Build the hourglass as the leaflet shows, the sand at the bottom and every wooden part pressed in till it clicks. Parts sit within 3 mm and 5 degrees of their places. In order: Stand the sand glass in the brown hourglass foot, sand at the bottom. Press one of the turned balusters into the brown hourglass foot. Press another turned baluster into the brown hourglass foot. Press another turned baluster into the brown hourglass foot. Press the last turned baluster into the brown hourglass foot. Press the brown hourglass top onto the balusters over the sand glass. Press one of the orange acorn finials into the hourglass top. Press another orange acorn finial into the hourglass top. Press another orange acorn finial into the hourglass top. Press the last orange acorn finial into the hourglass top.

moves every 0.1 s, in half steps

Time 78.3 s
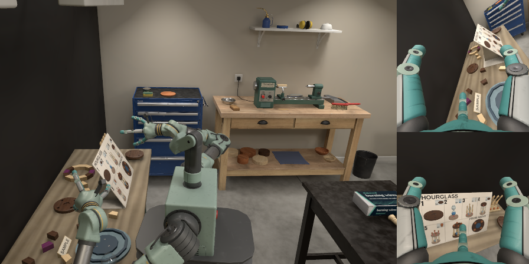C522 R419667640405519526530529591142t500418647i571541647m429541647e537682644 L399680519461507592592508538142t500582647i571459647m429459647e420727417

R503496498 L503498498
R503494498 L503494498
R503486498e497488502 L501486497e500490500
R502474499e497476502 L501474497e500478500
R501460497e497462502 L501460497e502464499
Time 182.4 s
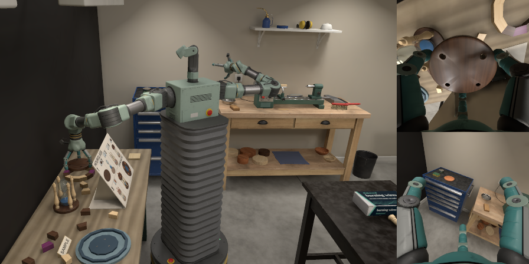C522 R553618858462519591590529531142t500418647i571541647m429541647e629633767 L346717639500600500469500595120t500568647i559465647m442465647e404636605

L492490376500466500500
L490492380500466500500e528500486
L490494390498468500500e522502490
L492496412498476500500e512506494
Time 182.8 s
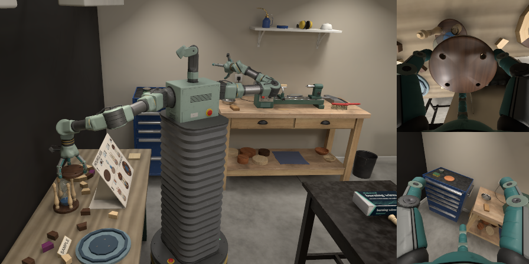C522 R553618857462519591590529531142t500418647i571541647m429541647e629633767 L344716617500600501449499586120t500568647i559466647m442465647e409636602

L492498438498484500500
L496498468
L498496488
hold
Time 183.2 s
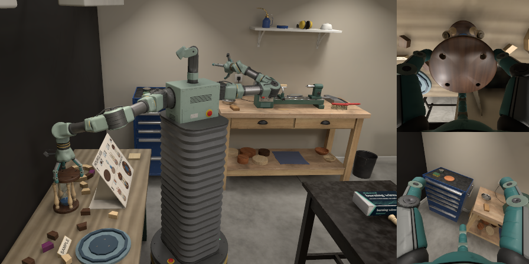C522 R553618857463519591590529531142t500418647i571541647m429541647e629634767 L343716609500600500443500582120t500568647i559466647m442465647e410636602

hold
hold
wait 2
L502496502
L504496504
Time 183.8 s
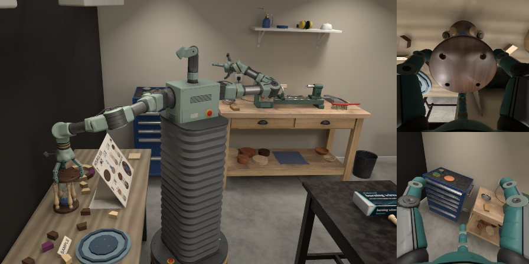C522 R553618857462519591590529531142t500418647i571541647m429541647e629634767 L343716609500600500443500582120t500568647i559466647m442465647e410636602

hold
hold
hold
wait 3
L488500498
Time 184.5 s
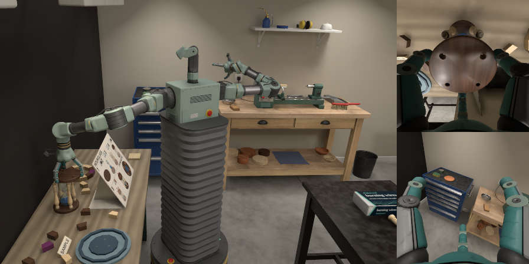C522 R553618857462519591590529531142t500418647i571541647m429541647e629634767 L343716610500600500443500582120t500568647i559466647m442465647e410636602

L474502498500498500500
L464508498
L464510498500496500500
L476514500
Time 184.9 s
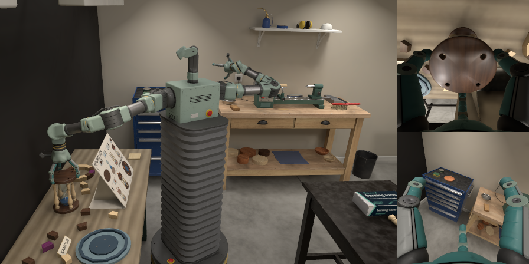C522 R553618857462519591590529531142t500418647i571541647m429541647e629634767 L337718609500600500442500581120t500568647i559466647m442465647e404638605

L490512500
L500512500
L502510498
L502506500
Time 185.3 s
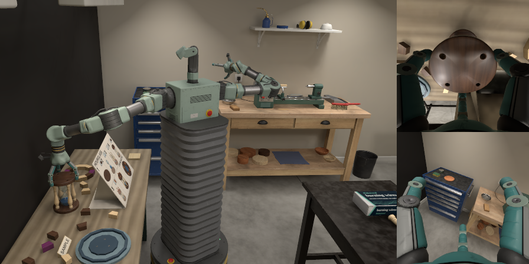C522 R553618857462519591590529531142t500418647i571541647m429541647e629634767 L336721609500600500442500581120t500568647i559465647m442465647e403639606

hold
hold
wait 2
L502508500
L502518500
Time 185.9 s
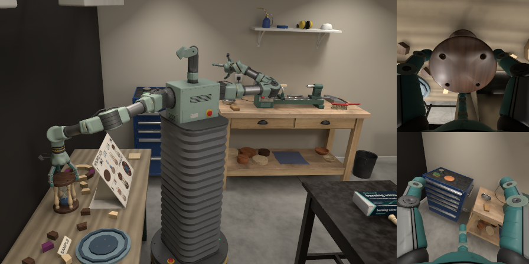C522 R553618857462519591590529531142t500418647i571541647m429541647e629634767 L336721609500600500442500581120t500568647i559465647m442465647e402639606

L502528500
L502534500e498524504
L500534500i439536483m560536482
hold
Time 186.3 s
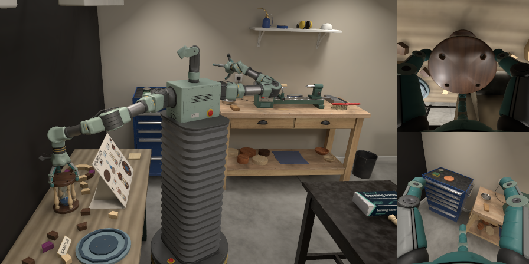C522 R555618858462519591590530531142t500418647i571541647m429541647e629633767 L337722609499600500441500581120t500568647i560465646m443465647e402641607

hold
hold
hold
L500518498
L500506498
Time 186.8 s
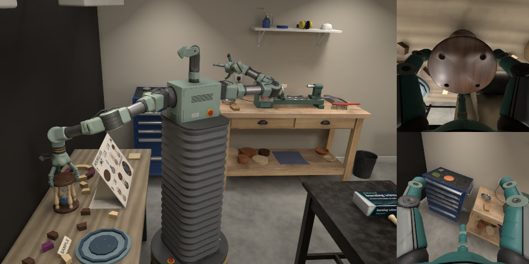C522 R554618858462519591590530531142t500418647i571541647m429541647e629633767 L336722609500600499441500581120t500568647i560465646m443464647e402641607

L500500498
L500494498
L500492500
hold
